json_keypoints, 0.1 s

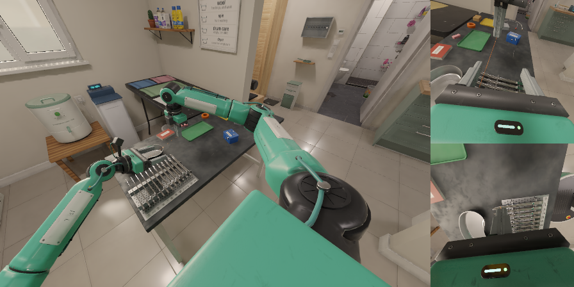R 661 -349 182, 1 0 -100, -100 -5 -1, 0. L 622 -208 170, 10 -95 -30, -99 -10 0, 81. Camera 116 -62 614, 54 -54 -65, -71 -71 0
{"right": {"points": [659.3, -349.2, 301.6, 670.7, -348.9, 181.7, 650.7, -349.9, 181.5]}, "left": {"points": [610.7, -93.7, 205.6, 572.0, -212.7, 169.8, 672.3, -202.6, 169.9]}}

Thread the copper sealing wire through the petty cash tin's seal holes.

{}
